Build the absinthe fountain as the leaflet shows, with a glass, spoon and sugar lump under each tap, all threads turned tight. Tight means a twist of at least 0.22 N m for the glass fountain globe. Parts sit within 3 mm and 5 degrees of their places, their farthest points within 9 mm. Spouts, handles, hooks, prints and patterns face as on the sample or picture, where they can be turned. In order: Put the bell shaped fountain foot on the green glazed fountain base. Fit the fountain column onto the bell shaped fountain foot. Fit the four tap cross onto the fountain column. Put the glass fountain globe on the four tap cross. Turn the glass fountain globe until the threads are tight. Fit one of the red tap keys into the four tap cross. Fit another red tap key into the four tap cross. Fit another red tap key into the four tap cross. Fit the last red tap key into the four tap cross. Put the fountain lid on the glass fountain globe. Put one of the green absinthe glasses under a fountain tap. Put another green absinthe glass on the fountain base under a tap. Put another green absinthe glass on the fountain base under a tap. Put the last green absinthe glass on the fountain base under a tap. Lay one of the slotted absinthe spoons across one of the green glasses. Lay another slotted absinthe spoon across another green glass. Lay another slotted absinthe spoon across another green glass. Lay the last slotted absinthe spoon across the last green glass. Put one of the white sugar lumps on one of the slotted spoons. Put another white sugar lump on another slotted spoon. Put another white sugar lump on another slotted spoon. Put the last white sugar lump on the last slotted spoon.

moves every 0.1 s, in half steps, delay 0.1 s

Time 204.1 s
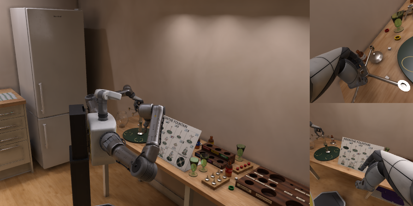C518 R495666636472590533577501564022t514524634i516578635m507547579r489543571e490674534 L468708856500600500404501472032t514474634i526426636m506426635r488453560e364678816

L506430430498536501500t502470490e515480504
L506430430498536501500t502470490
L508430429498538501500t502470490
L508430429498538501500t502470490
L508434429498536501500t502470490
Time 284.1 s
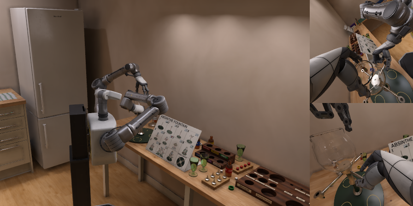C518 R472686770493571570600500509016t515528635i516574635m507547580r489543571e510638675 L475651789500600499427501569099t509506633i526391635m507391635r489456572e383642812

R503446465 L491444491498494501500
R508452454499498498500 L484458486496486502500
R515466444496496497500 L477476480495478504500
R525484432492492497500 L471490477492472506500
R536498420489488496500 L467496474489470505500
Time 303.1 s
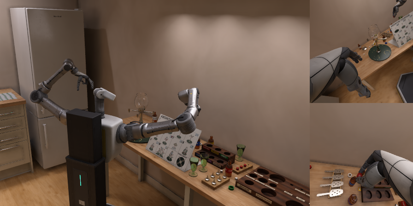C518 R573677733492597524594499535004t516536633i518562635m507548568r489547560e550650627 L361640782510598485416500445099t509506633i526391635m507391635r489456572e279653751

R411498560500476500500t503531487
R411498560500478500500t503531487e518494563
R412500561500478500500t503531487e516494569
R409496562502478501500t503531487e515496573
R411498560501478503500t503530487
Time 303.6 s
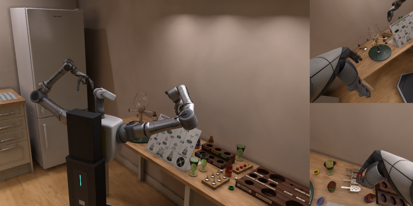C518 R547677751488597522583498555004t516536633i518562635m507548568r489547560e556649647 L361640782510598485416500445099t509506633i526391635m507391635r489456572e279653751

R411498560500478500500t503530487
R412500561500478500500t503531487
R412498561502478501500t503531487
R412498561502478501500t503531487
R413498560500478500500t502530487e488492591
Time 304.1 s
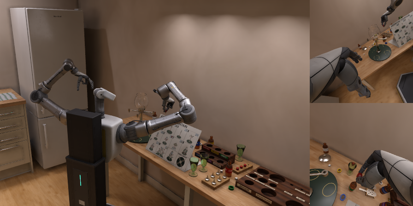C518 R522677769483597518570499571004t516536633i518562634m507548568r489547560e557648671 L361640782510598485416500445099t509506633i526391635m507391635r489456572e279653751

R418498556500478500500t502530487e485492582
R427498547502482501500t502530487
R447500534502486501500t502531487
R466498521502490501500t502531487
R485498507t502530487
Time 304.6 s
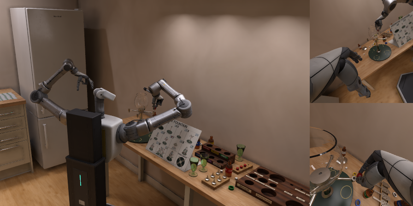C518 R504677781481597515558499581004t516536633i518562634m507548568r489547560e554647687 L361640782510598485416500445099t509506633i526391635m507391635r489456572e279653751

Rt502530487
Rt502530487
Rt502531487
Rt502531487
Rt502530487
Rt502530487
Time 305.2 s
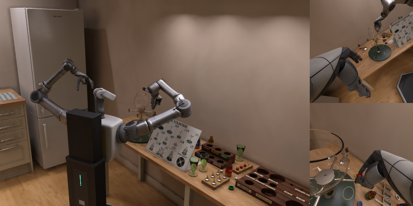C518 R502677782480597515557499582004t516535633i518562634m507548568r489547560e554647689 L361640782510598485416500445099t509506633i526391635m507391635r489456572e279653751

Rt502530487
R502500497t502530487
Rt502530487
R502500497t502530487
Rt502530487
Rt502530487
Rt502530487
R502500497t502530487
R502506497499500502500t502530487
R502510497498500503500t502530487
R502512497t502530487
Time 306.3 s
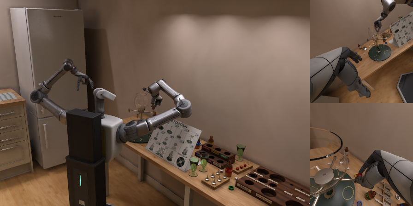C518 R503678782479597515557499582004t516535633i518562634m507548568r489547560e554648688 L361640782510598485416500445099t509506633i526391635m507391635r489456572e279653751

R501512498t502530487
R499512497t502530487
R499512497t502530487
R501514498t502530487
R501514498t502530487
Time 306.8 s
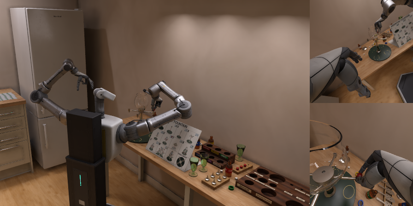C518 R503681782478597514557501582004t516536633i518562634m507548568r489547560e555649688 L361640782510598485416500445099t509506633i526391635m507391635r489456572e279653751

R501514498t502530487
R501514498t502530487
R501512498t502530487
Rt502530487
R502506497t502530487
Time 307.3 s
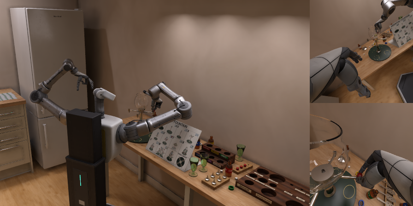C518 R503683782478597514557500582003t516536633i518562634m507548568r489547560e555650688 L361640782510598485416500445099t509506633i526391635m507391635r489456572e279653751

R501502498t502530487
R501498498t502530487
Rt502530487
Rt502530487
R501498496t502530487
Rt502530487
Rt502530487
Rt501517494i503482492
Rt500502500i500498500
Rt500499500i500501500
hold
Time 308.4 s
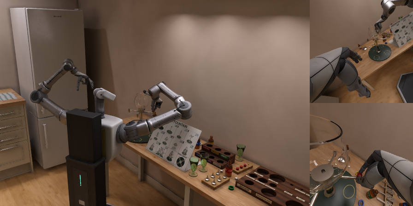C518 R503683782478597514557501582006t516534634i517564635m507548568r489547560e555650688 L361640782510598485416500445099t509506633i526391635m507391635r489456572e279653751

Rt500500499i500500499
R501498498t500499500
Rt500496500i500504500
Rt499495500i499506500m500500502r500498505
Rt500497501i499506501m500499508
Rm500499505r500499506
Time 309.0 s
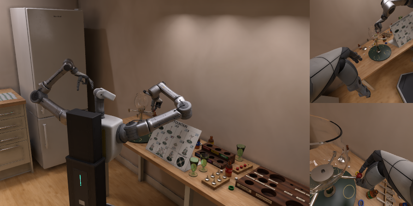C518 R503683782478597514557501582012t515530633i517568635m507548569r489546562e555650688 L361640782510598485416500445099t509506633i526391635m507391635r489456572e279653751

Rm500497505r500499506
Rm500499504r500499505
Rm500499504
hold
Rm500501502r500500501
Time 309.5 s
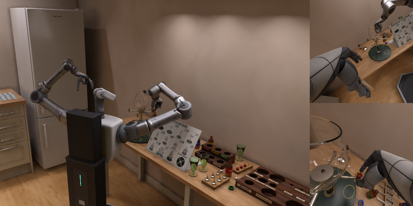C518 R503683782478597514557501582014t515529634i517572636m507545578r489544570e555650688 L361640782510598485416500445099t509506633i526391635m507391635r489456572e279653751

E499500
E497500
Rm499501501 E496500
hold
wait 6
R503482495
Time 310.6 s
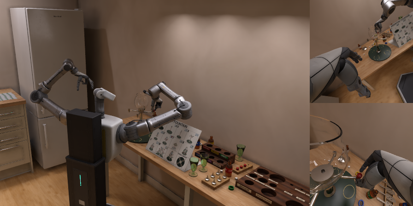C518 R503683782478597514557501582014t515529634i517572636m506547580r489544571e555650688 L361640782510598485416500445099t509506633i526391635m507391635r489456572e279653751

R508466491t500499500i500501500
R517454485500502500500
R526454479500504500500
R540470464500508500500i499501500
R555494453500512500500
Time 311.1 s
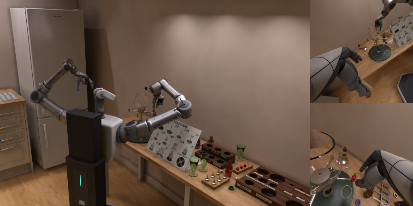C518 R506674780479597514558501581016t515528634i517573636m506547580r489544571e555647685 L361640782510598485416500445099t509506633i526391635m507391635r489456572e279653751

R571510439500516500500
R581516431500518500500e512506405
R585518429500520500500e506504401
R584516428500520500500
R584516428498520499500
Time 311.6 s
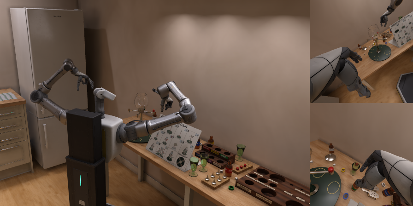C518 R526676764481596518570500572016t515528634i516574636m506547580r489544571e558649662 L361640782510598485416500445099t509506633i526391635m507391635r489456572e279653751

R584516431498520499500
R584518431500520500500
R582518430500520500500
R584516428498522499500
R582516430498522499500
